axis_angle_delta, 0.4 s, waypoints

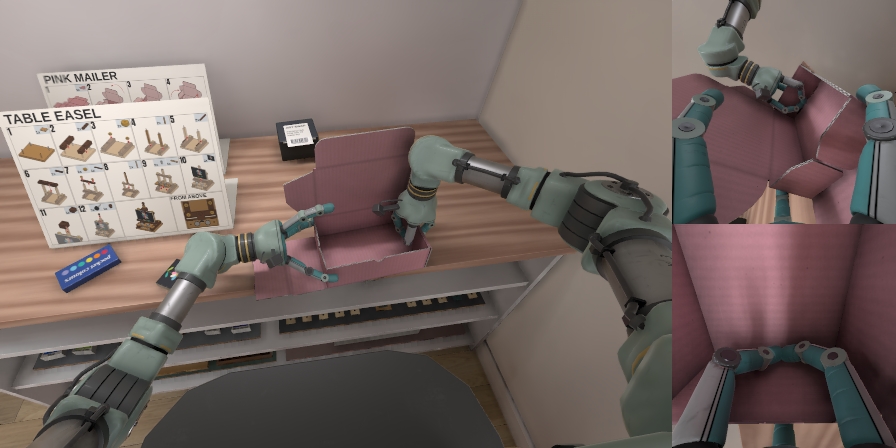R 559 -253 802, 0 1 -100, 91 -42 0, 4, tips 0 -9 141, 6 1 139, -13 7 143. L 526 -51 882, 10 -99 -5, -87 -6 -49, 142, tips 0 90 142, 69 -40 146, -83 -51 137. Base. Head -8 49. Camera 104 -12 1403, 65 -9 -75, -14 -99 0

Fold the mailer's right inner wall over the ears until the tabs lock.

right position: -0.1 0.1 0.1; rotation: -0.15 0.34 0.93 0.1; gripper: 0.7; thumb: 0.0 1.3 -0.9; index: -2.0 -0.5 -1.4; middle: 2.7 -1.5 -2.1
left position: 0.0 0.0 0.0; rotation: 0.30 -0.61 0.74 0.2; thumb: 0.0 -0.4 0.2; index: 0.5 -0.3 -0.3; middle: 0.2 0.6 0.3
base: 0.0 0.0 0.0
